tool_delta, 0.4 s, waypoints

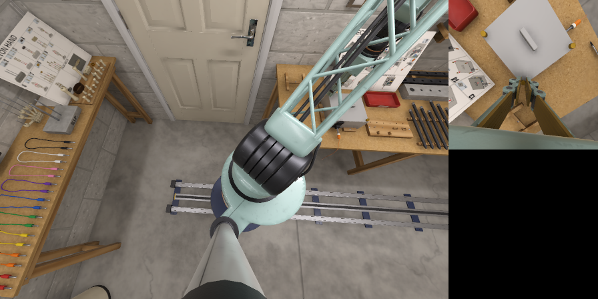R 593 708 620, 0 100 0, -76 0 -65, 12. Base. Head -45 69. Camera 1627, 0 93 36, 100 0 0

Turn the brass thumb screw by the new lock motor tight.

R500500500500500576488 B500500500
